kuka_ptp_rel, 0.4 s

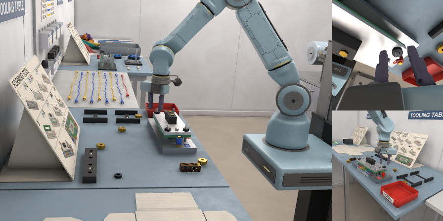R joints 25 30 13 111 -21 47 -68, 513 -122 92, 0 1 -100, 75 -66 0, 32. Torso joints 510. Base. Camera 748 1255 480, -18 -94 -27, -98 17 7

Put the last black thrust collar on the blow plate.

PTP_REL {A1 -9.87, A2 1.52, A3 0.15, A4 -3.90, A5 -0.94, A6 2.76, A7 8.90}
